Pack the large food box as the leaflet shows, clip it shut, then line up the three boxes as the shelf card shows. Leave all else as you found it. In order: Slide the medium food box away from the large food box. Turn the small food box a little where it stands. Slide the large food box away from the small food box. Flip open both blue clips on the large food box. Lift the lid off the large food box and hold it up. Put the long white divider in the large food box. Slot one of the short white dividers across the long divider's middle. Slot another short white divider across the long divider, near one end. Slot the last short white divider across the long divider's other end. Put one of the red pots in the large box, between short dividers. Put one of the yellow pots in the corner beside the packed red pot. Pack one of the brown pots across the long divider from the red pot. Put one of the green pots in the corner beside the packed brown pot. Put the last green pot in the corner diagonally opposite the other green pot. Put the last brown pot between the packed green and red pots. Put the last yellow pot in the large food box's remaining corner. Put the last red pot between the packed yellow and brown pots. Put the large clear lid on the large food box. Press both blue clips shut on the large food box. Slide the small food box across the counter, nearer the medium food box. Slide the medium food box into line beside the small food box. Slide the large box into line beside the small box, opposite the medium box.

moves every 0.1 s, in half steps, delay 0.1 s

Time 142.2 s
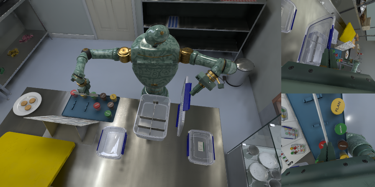C555 R386761438499600500517500599002e379719509 L563696385431564465429431514002e638709444

R626502481
R629500481
R629500481e512498411
R626502481e519494407
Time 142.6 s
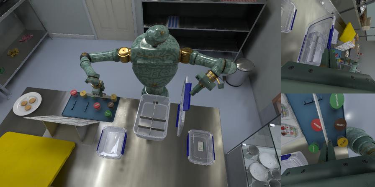C555 R413762433499600500518500598002e380721495 L563696385431564465429431514002e638709444

R629502481e528492398
R629502484500502497500e540496391
R627500482e550496389
R626500481e562490392
